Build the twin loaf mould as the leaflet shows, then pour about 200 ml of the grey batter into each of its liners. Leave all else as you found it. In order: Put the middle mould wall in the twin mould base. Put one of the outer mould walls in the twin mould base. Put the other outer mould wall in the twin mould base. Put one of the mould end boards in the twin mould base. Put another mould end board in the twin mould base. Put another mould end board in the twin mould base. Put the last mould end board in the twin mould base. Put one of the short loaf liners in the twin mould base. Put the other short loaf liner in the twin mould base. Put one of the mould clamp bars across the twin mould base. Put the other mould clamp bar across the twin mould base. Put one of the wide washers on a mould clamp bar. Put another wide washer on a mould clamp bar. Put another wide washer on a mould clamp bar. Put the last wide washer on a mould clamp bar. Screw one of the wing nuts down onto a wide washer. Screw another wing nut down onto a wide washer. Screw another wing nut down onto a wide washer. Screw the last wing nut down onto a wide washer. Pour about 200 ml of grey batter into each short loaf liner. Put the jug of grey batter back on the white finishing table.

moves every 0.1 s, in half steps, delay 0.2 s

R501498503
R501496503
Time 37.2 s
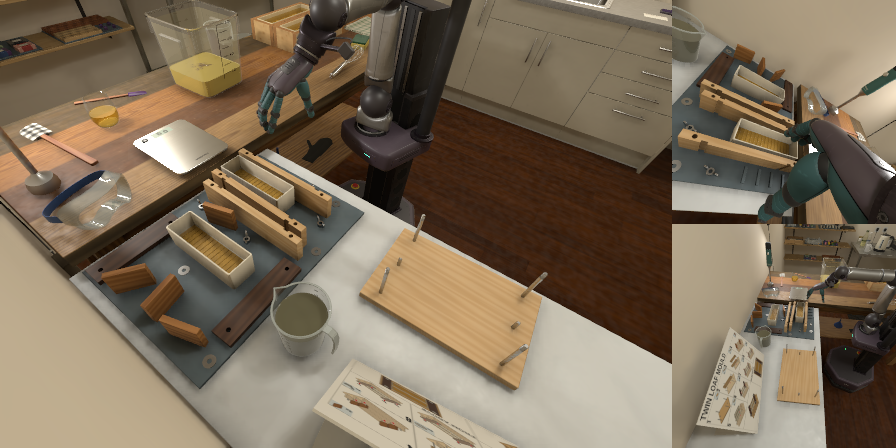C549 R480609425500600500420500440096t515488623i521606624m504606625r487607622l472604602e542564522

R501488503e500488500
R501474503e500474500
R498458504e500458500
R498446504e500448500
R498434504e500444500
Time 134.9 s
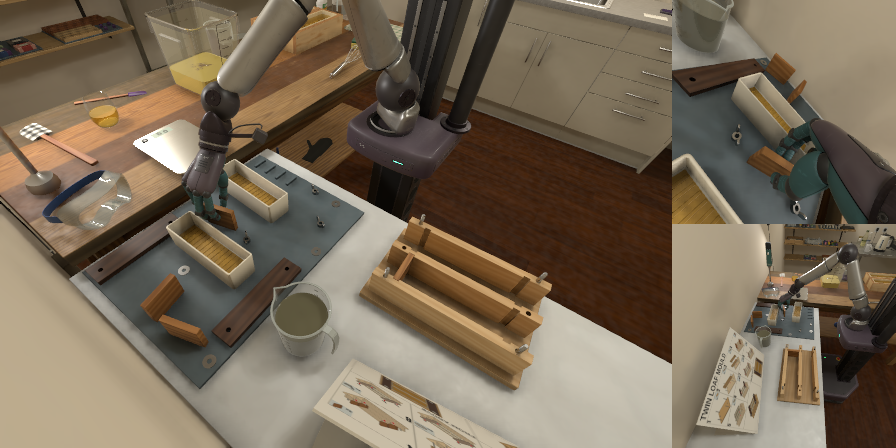C549 R440642381500600500466500406021t515529625i523565626m507565625r490540566l478539559e502532444

Rt500506500i500493500m500495500
Rt500505500i500493500m500495500
Rt500501499i500498499m500495500
Rt501506498i499496498m500499499
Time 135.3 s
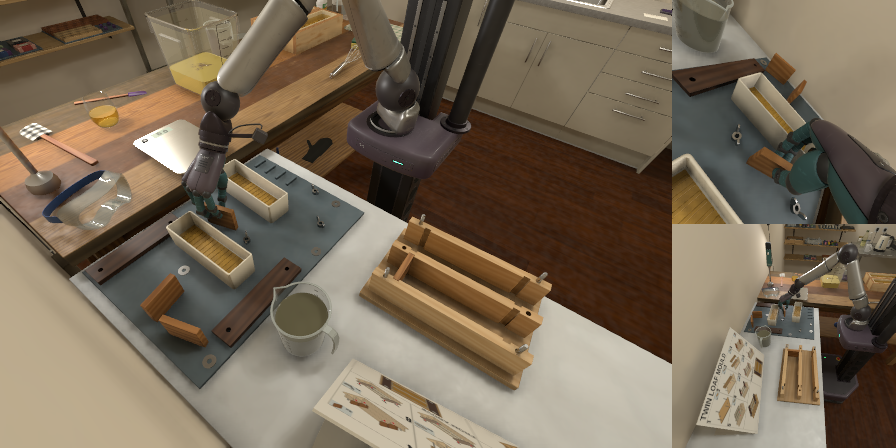C549 R440642381500600500466500406009t515534625i524558627m507559626r490540566l478539559e502532444

Rt501513496i499494498m499498498r500500498l501501499
Rt502518494i499492497m499495497r500500497l501501497
Ri498491497r500500497
R502496501m500493497r500500497l501500497
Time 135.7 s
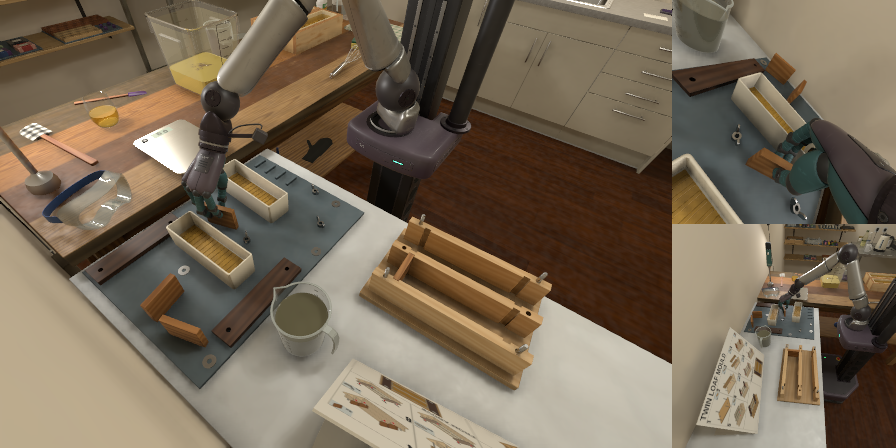C549 R440642381500600500466500406007t514535625i524557626m506559625r490540564l479539558e502532444

R502488501r500500497
R502478501r500500497l500500498
R501468503
R501470503r500501497l500500498
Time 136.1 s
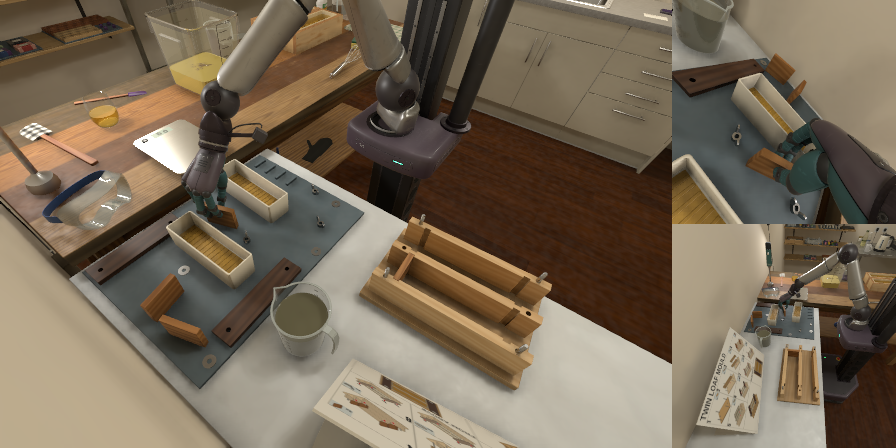C549 R440641381500600500466500406007t514536624i524557626m507559625r490540561l479540555e503531444

hold
Rr500501498l500501498
hold
Rr500501498
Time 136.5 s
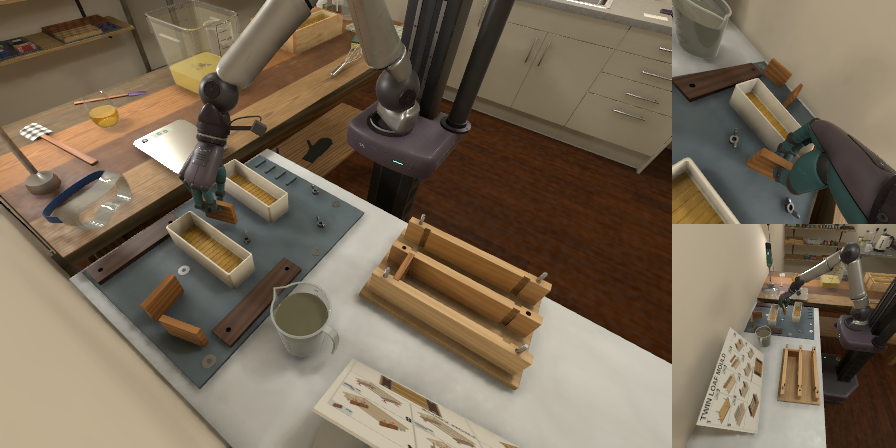C549 R440637382500600500466500406007t514536624i524557626m507559625r490541558l479540553e505530445

hold
Rt503515495r499501499l500501499
R502480501
R502452501
R507416499500498500500
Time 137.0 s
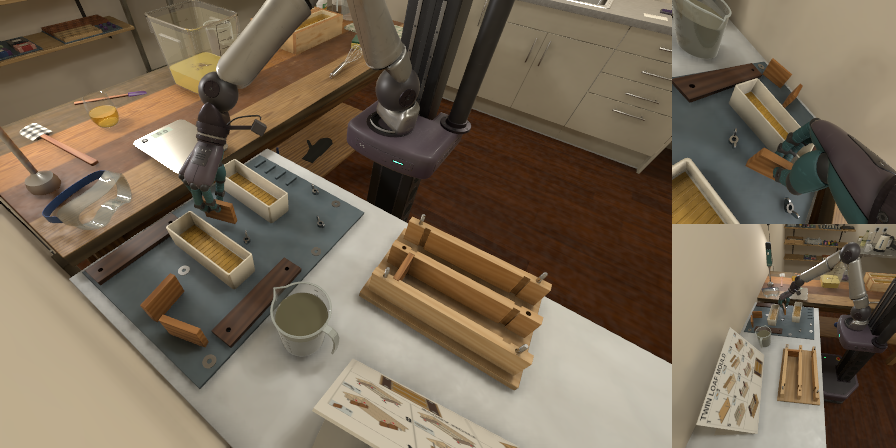C549 R440637382500600500466500406007t514536624i524557626m507559625r490542556l478541551e505530445

R517388496500496500500
R538374488500492500500
R564378481500486500500
R590400472500480500500
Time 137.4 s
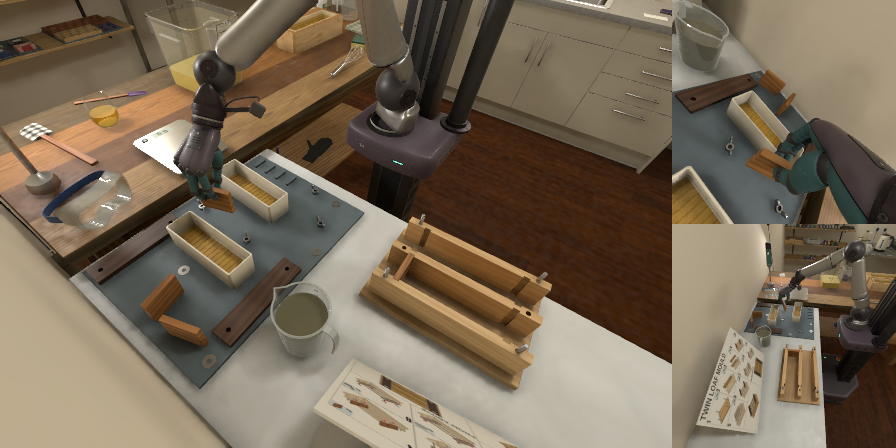C549 R442622381500600500467500405007t515536624i524557626m507558625r490542556l478542551e514525446

R614430465498474499500
R629458461499472497500
R637478457499470497500
R641490457499468497500
